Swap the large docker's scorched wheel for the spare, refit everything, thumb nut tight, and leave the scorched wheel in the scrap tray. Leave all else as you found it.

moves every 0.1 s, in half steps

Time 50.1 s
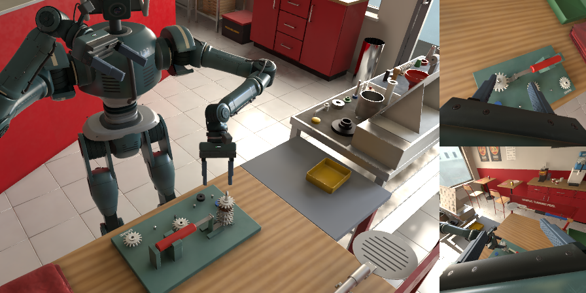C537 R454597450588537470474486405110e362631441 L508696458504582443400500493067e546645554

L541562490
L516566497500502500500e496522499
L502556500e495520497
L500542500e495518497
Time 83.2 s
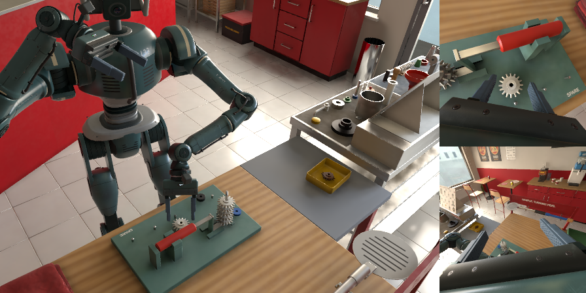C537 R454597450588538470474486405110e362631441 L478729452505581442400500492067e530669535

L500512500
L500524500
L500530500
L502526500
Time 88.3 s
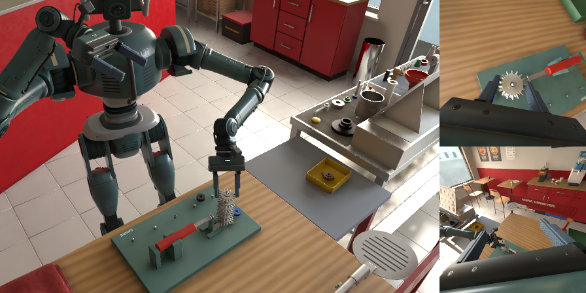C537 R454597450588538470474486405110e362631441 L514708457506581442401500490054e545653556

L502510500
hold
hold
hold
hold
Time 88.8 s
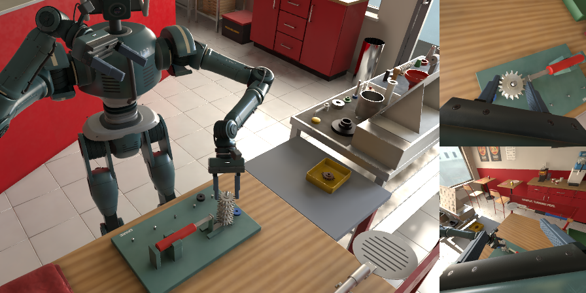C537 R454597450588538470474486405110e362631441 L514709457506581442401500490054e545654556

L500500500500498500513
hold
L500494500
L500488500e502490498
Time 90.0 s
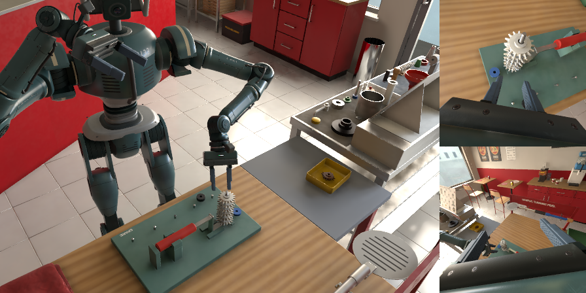C537 R454597450588537470474486405110e362631441 L510719476508582444401500486042e547655568

L496586521502496500500e491532504
L499562506e493522495
L500538502
L500520500
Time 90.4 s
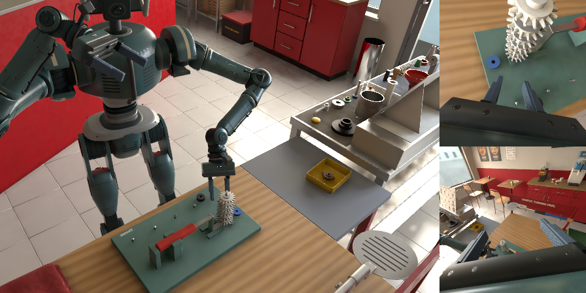C537 R454597450588538470474486405110e362631441 L510731478509582444401500485042e545661569

hold
L500504500
hold
hold
hold
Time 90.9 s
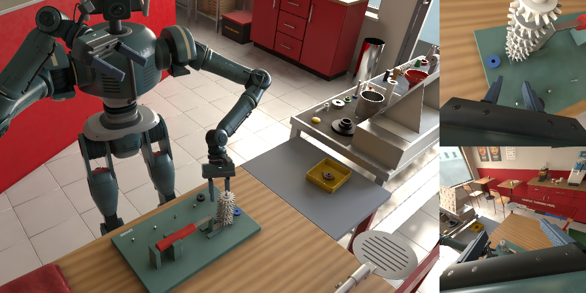C537 R454597450588538470474486405110e362631441 L510732478509582444401500485042e545662569

L509494492500510500500
L521488484500524500500
L538488475500536500500
L549488466498544500500
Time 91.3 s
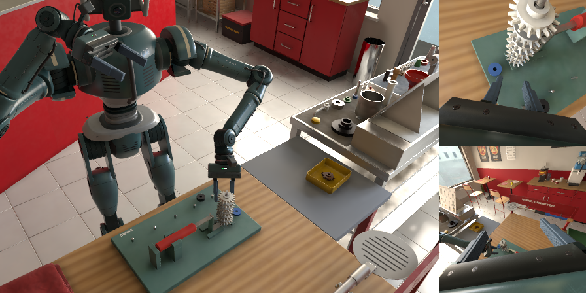C537 R454597450588537470474486405110e362631441 L514730474500583444400500501042e546657569

L549494466498540500500
L540502472498530500500e504472477
L525506483e501486484
L515504491500504500500e500494490
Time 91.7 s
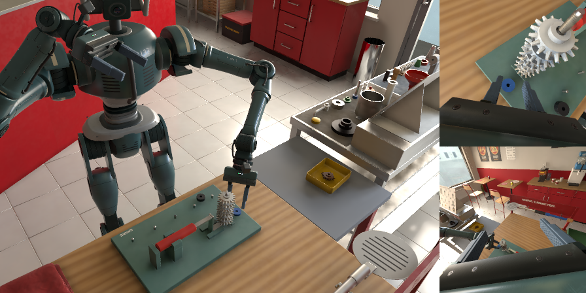C537 R454597450588538470474486405110e362631441 L523730469487582445403500523042e547651565

L506502497
L502500498
hold
L500502500
hold
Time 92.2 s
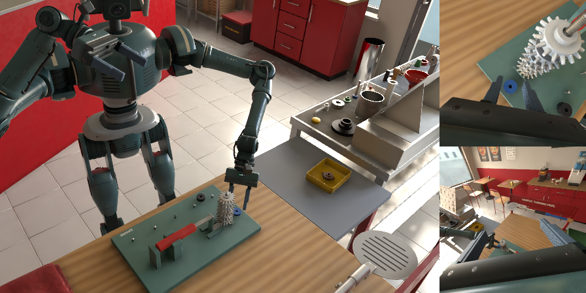C537 R454597450588538470474486405110e362631441 L524731468487583445403500523042e547651564

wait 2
L503508504
L503516506
L503520504
L500518500
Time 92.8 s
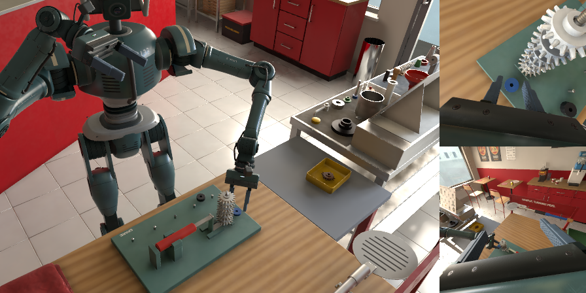C537 R454597450588538470474486405110e362631441 L524734469487583445403500523042e547652564

L500512500
L500508500500500500486
hold
L500502500500498500500
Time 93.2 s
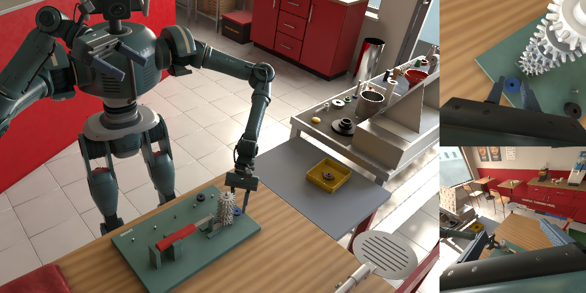C537 R454597450588538470474486405110e362631441 L524736469487583445403500523031e547653564

L500500500
L500498500500498500500
L500494500500498500496
L500486500
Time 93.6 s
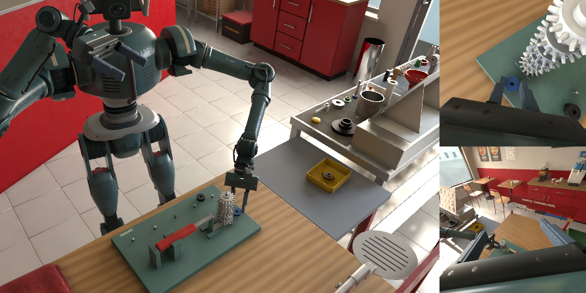C537 R454597450588538470474486405110e362631441 L524735469487583445402500522030e547653564

L500472500
L500458500
L498446500
L496436499
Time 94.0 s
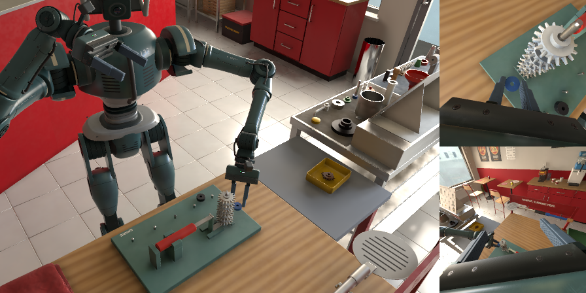C537 R454597450588538470474486405110e362631441 L524727469488582445402500521030e548650567

L493418497
L489402494e506462509
L482400489e504462499
L475412486e503466493
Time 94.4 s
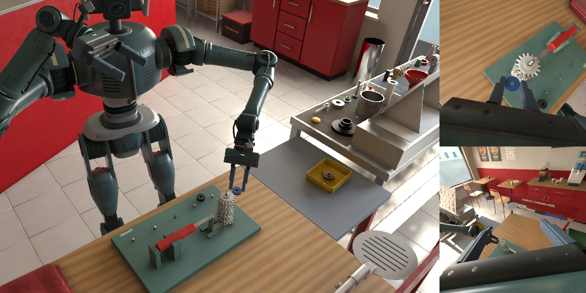C537 R454597450588538470474486405110e362631441 L522707467488582445402500521030e549642569

L470440483
L470468483
L477486486
L484498491
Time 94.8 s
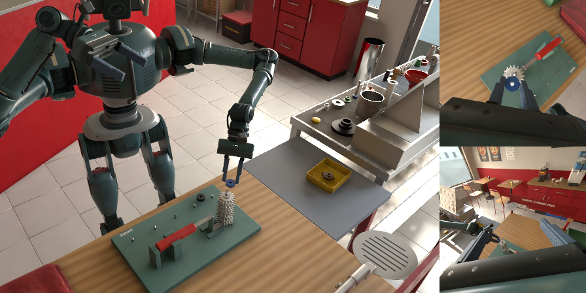C537 R454597450588538470474486405110e362631441 L516698464488583445402500521030e549639565

L493502495
L498502498
hold
L498500500
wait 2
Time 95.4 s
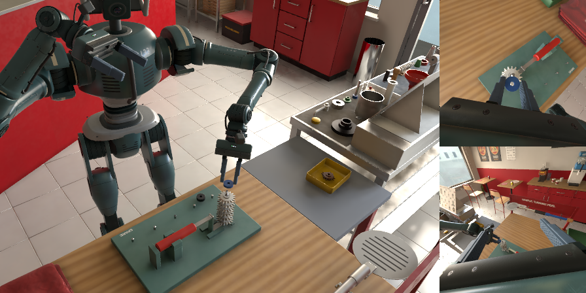C537 R454597450588538470474486405110e362631441 L515698463488583445402500521030e549640564

hold
L499500492
L497500486
L496502480
L496502478
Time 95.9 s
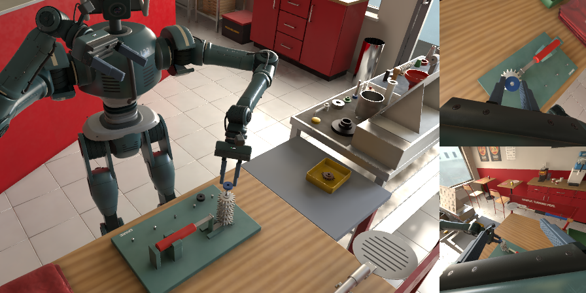C537 R454597450588538470474486405110e362631441 L515698461488583445402500521030e548640561

L496502480
L498502488
L499504494
L500504498
